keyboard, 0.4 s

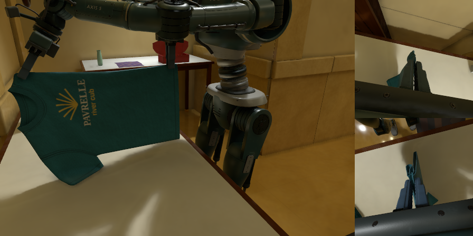R -23 149 850, -1 100 1, 38 1 -93, 8. L -416 143 689, -53 82 -21, -38 0 93, 4. Base. Camera 465, 0 37 93, 100 1 0

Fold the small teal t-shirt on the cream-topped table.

R> r9 L> r9 x4
